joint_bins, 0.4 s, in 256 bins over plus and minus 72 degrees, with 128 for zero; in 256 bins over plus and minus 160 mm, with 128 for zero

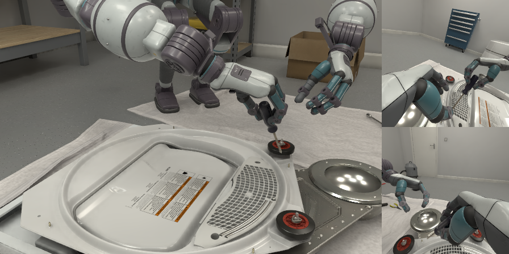R joints 93 39 -64 78 104 -37 -23, 869 -79 285, -17 49 -85, 78 60 18, 14, tips 21 40 153, 34 75 154, 8 73 154. L joints 86 46 -66 94 62 -21 51, 824 72 284, -6 -71 -70, -100 8 0, 45, tips 21 -25 153, 34 -90 155, 9 -91 154. Torso joints 18. Camera 1542 -504 600, -86 30 -41, 33 94 0

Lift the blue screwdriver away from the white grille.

129 138 112 145 94 157 198 1 128 128 128 128 128 128 128 128 128 125 123 133 129 116 123 137 96 128 128 128 128 128 128 128 128 128 128
